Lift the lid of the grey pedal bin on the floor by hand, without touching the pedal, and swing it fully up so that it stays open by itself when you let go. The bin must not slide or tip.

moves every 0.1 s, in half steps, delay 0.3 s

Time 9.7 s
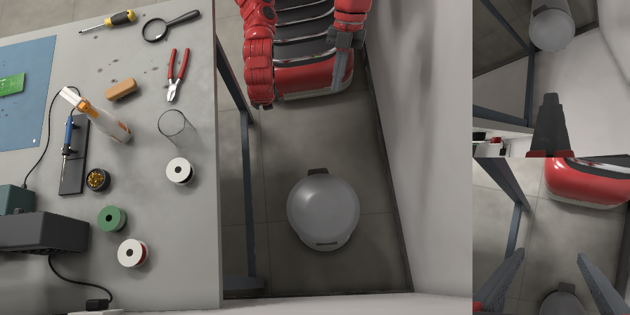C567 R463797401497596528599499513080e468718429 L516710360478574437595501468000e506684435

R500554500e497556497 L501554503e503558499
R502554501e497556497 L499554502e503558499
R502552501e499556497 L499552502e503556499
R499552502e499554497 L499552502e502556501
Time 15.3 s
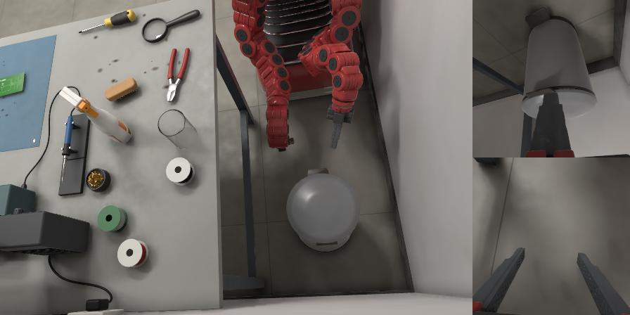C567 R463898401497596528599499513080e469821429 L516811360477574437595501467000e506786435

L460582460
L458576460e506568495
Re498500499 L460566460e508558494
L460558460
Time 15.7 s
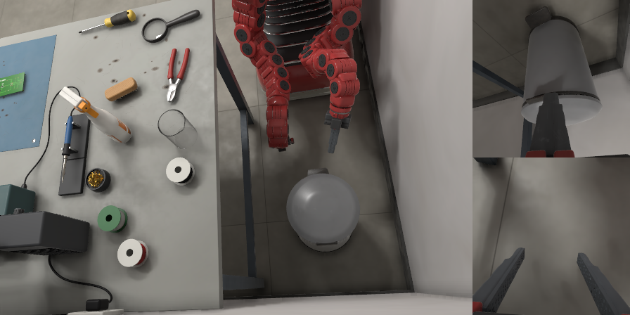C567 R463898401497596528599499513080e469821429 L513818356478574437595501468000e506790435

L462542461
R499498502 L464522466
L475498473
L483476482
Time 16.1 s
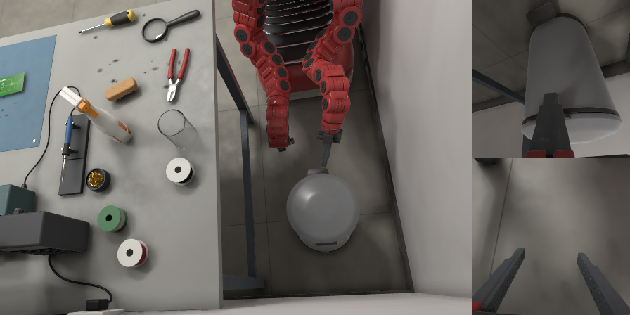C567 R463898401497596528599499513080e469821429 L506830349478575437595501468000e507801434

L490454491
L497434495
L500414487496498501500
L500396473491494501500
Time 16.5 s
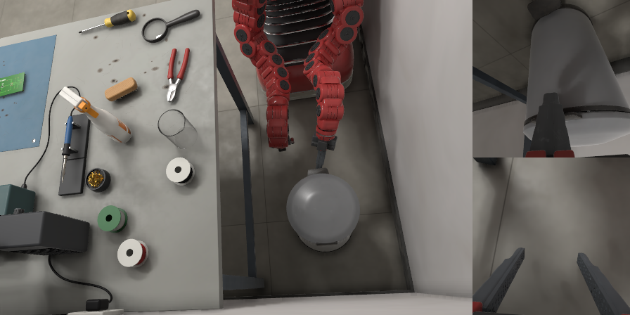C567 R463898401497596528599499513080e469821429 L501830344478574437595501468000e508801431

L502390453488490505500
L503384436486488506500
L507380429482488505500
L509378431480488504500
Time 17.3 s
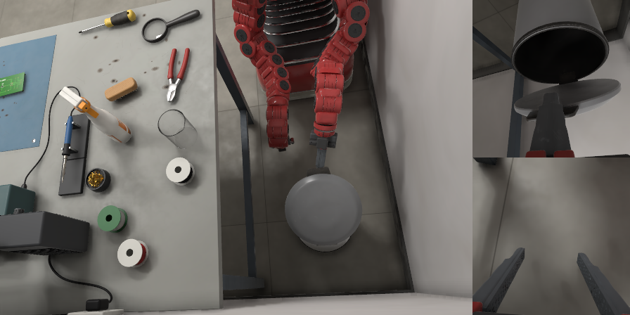C567 R463898401497596528599499513080e469821429 L502794330482565426597501477000e514782419

L560450387467490506500
L563466383464490508500
L568486383460488507500
L568496383456488505500
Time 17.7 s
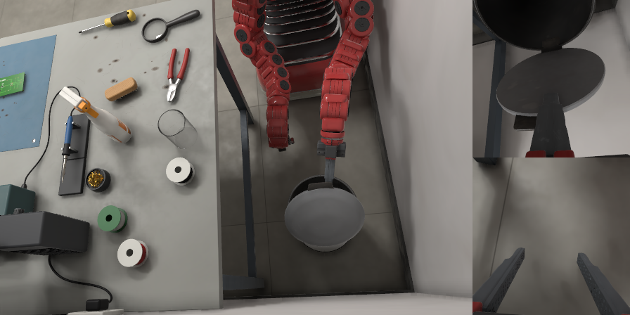C567 R463898401497596528599499513080e469821429 L509779312486552416599501484000e525773410

L560508395455490505500
L551512411457490503500
L537512434463492503500
L525510453470494503500
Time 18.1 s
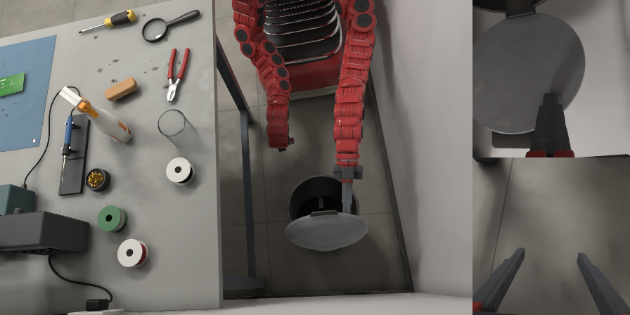C567 R463898401497596528599499513080e469821429 L520777290491531405600501491000e534772402

L512506476
L502500492489498503500
hold
L501502503
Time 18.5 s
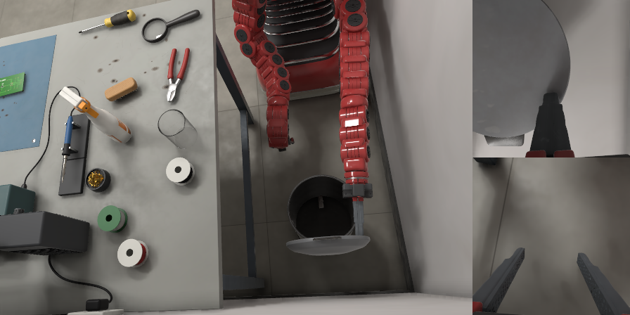C567 R463898401497596528599499513080e469821429 L527780278495511401600501495000e535773397

R500498500
L501498504
R500498500
L501496504
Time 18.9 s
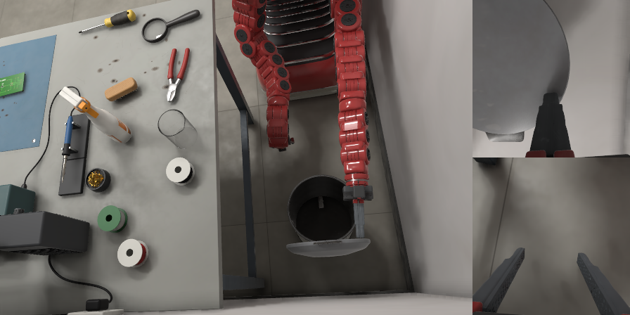C567 R463898401497596528599499513080e469821429 L527780277496507400600502496000e533773396

hold
hold
L503496503
L507496504503498499500
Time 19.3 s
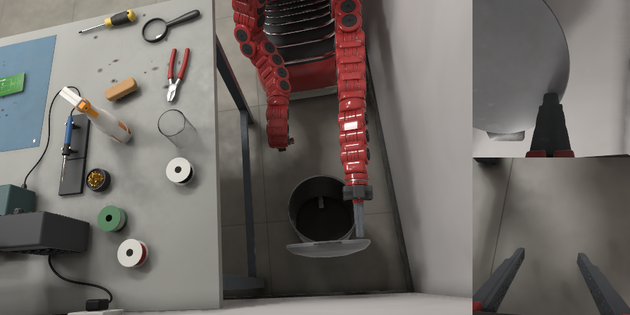C567 R463898401497596528599499513080e469821429 L527780278496507400600502496000e533774396

L513494506503496499500
L512492510504496499500
L510492514504496499500e498524508
L505496518506498500500e493528508
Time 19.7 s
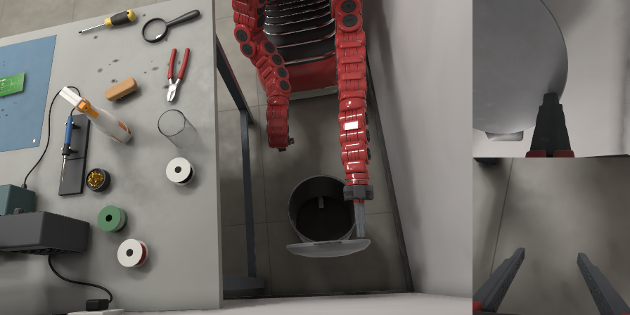C567 R463898401497596528599499513080e469821429 L528780278497508400600502497000e533774396

L491498522504502499500
L493496523504504499500
L490500520504504499500
L492496512
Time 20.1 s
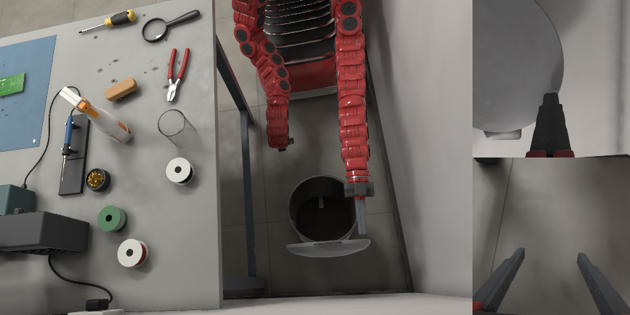C567 R463898401497596528599499513080e469821429 L529780280498512401600502499000e533778397

L496498507
L497494503500502500500
hold
hold
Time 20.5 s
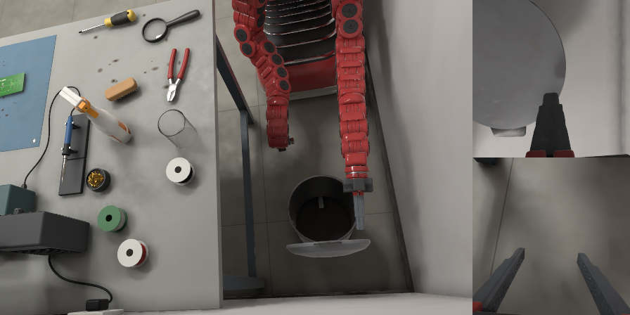C567 R463898401497596528599499513080e469821429 L528780283497514401600501497000e533782399

hold
hold
hold
L501496530507500498540
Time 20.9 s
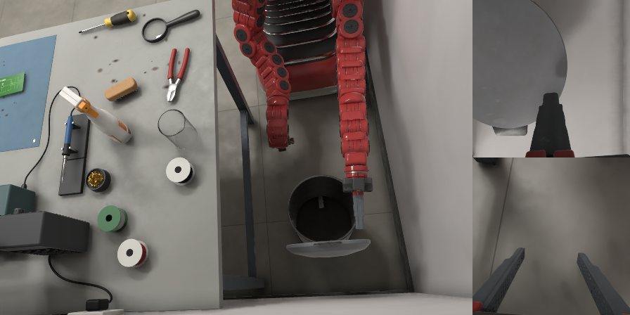C567 R463898401497596528599499513080e469821429 L527780283496514401600501496000e533782399

L503496557515500498540
L506496581523500499540
L505500592527500500540
L502500595530500499540
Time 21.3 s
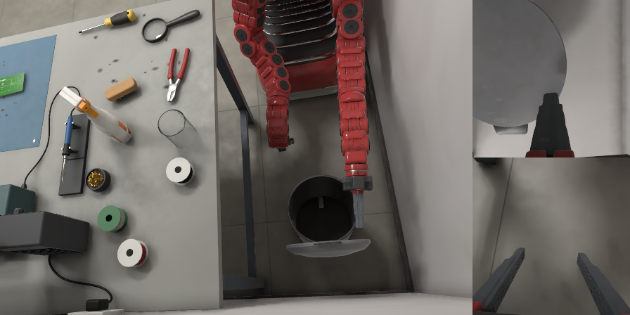C567 R463898401497596528599499513080e469821429 L527779286496516401600501496000e533783400

L502502580525500499540
L502500555519500500529
L501502530
hold
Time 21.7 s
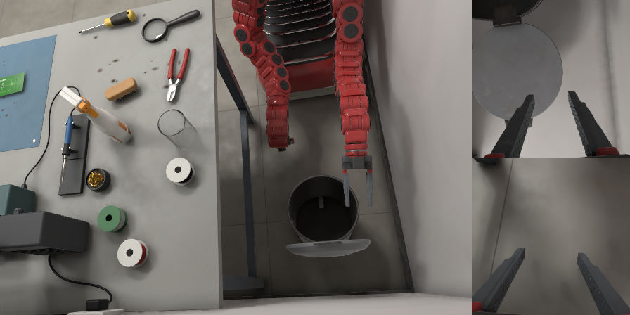C567 R463898401497596528599499513080e469821429 L528779302496531405600501496058e532787406

hold
hold
hold
hold
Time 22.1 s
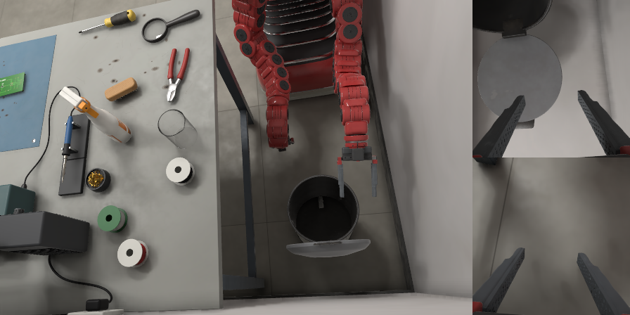C567 R463898401497596528599499513080e469821429 L529779307496537407600501496080e532787408

hold
hold
hold
hold
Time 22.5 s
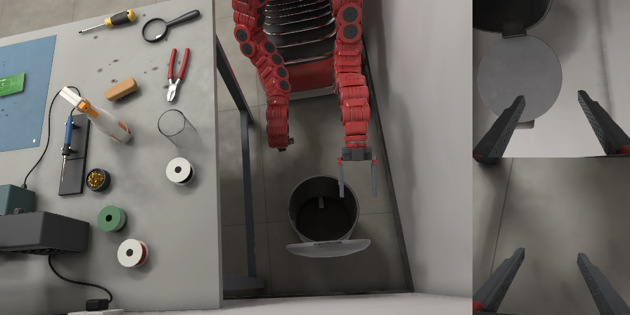C567 R463898401497596528599499513080e469821429 L529779307496537407600501496080e532786408

hold
hold
hold
hold
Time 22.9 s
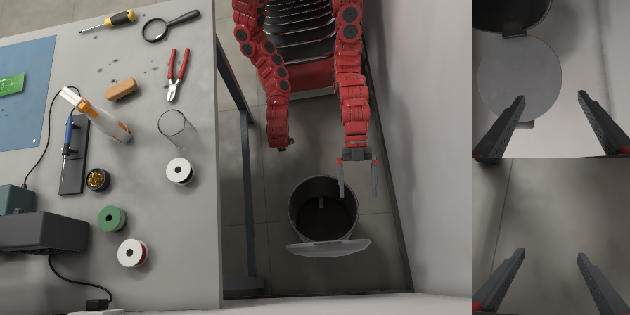C567 R463898401497596528599499513080e469821429 L529779307496537407600501496080e532786408

hold
hold
hold
hold
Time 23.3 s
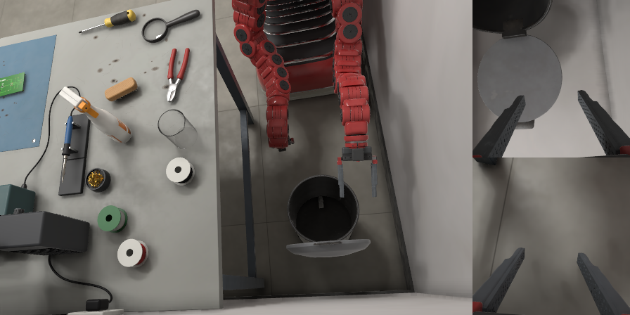C567 R463898401497596528599499513080e469821429 L529779307496537407600501496080e532786408

done
